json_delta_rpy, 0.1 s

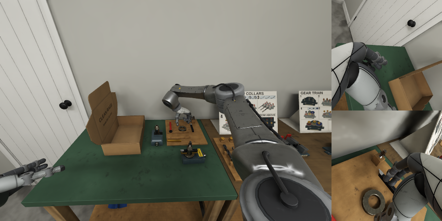R 657 -568 72, 0 -1 -100, -22 -98 1, 67, tips 12 10 134, 25 93 136, 7 93 135, -11 43 71. L 519 90 257, 43 -86 -29, -77 -51 37, 104, tips 9 10 133, 25 -112 135, 6 -113 135, -11 -113 131. Base. Camera 130 -53 573, 72 -50 -49, -57 -82 0

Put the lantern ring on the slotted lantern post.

{"right": {"position": {"x": 0.2, "y": -0.3, "z": -9.2}, "grip": 0.65}}
